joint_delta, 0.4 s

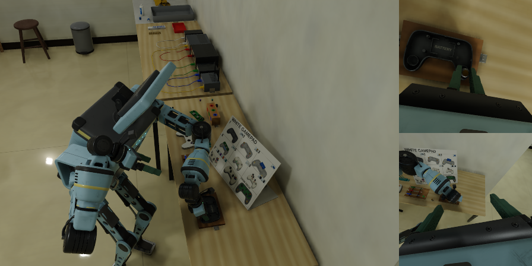R joints 119 57 -24 135 -79 99 22, 363 -214 480, 66 45 -61, 72 -62 32, 110. L joints 112 -3 -105 80 -113 85 121, 523 -42 45, 33 20 -92, 54 -84 1, 19. Torso joints 404. Base. Camera 834 -958 1364, -28 72 -64, 93 38 2

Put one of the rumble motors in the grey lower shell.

L496505496504496496501494 B500500500
